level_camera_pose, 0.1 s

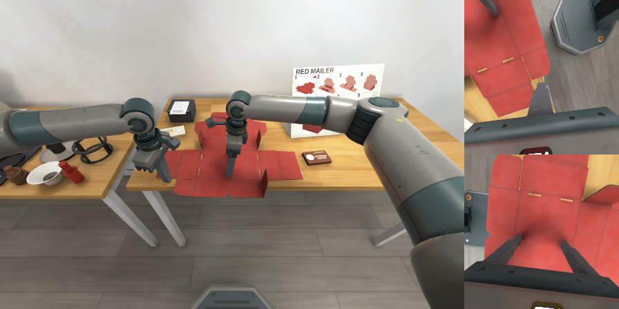R -13 532 464, -14 99 0, 1 0 100, 106. L -229 506 367, 0 100 0, -22 0 -98, 0. Base. Head 0 46. Camera 548, 0 72 69, 100 0 0
R497633366486599500501500600106 L443626342500600500478500402000 B500500500 E500500

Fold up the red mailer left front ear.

R497637366486599501501499600106 L443627342500600500478500402000 E499500
